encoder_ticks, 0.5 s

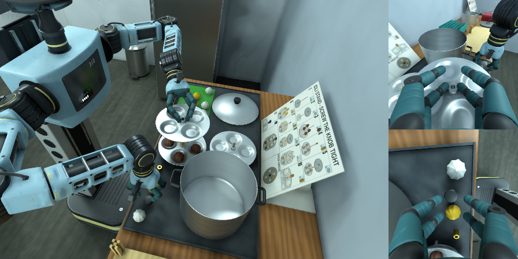R joints 109 60 -116 116 -85 78 54, 426 -237 865, 0 0 -100, -100 0 0, 38, tips 19 -27 131, 19 27 131, -19 27 131, -19 -27 131. L joints 88 53 -85 126 -111 35 -64, 475 -12 1019, 45 -76 -47, -86 -51 0, 27, tips 19 22 131, 19 -21 131, -19 -15 132, -19 15 132. Torso joints 619. Base. Camera 630 -539 1556, -14 66 -74, 96 27 5
3291,2729,731,3372,1077,2935,2659,38,19,-27,131,19,27,131,-19,27,131,-19,-27,131,3047,2650,1086,3484,780,2441,1314,27,19,22,131,19,-21,131,-19,-15,132,-19,15,132,619,0,0,2048

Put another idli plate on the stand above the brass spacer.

3292,2729,732,3372,1078,2935,2659,38,19,-27,131,19,27,131,-19,27,131,-19,-27,131,2944,2647,1035,3474,611,2373,1362,27,19,22,131,19,-22,131,-19,0,126,-19,-1,126,618,0,0,2048
